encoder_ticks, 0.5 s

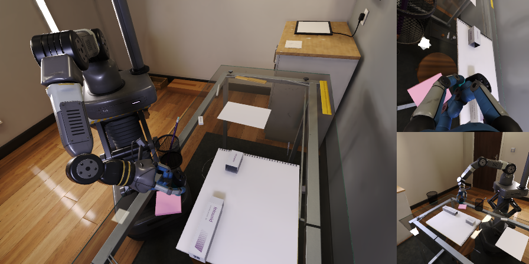R joints 7 70 69 58 66 -56, 487 116 94, 1 78 -62, 98 12 16, 39, tips 0 -6 122, -16 0 78, 0 46 124, 13 0 99. Torso joints 241. Camera 844 82 563, -72 24 -66, 38 92 -8
2128,2841,2834,2711,2795,1415,39,0,-6,122,-16,0,78,0,46,124,13,0,99,241

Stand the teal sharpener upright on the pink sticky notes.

2221,2999,2701,2767,2962,1444,24,0,1,118,-17,0,79,0,36,123,18,0,92,241
